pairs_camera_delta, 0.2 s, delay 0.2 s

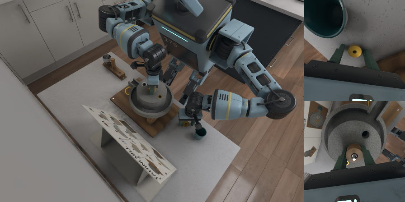R -1 -61 863, -5 57 82, -2 -82 57, 41. L 186 123 962, -4 57 82, -100 0 -5, 55. Base. Camera 864, 4 -57 -82

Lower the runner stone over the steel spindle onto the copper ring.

R: position x=-1 y=-1 z=+2 grip=+19 | L: position x=+0 y=-1 z=-1 rotation rx=-0.1 ry=-0.4 rz=+0.3 grip=-25 | base forward=+0 left=+0 turn_left=+0.0
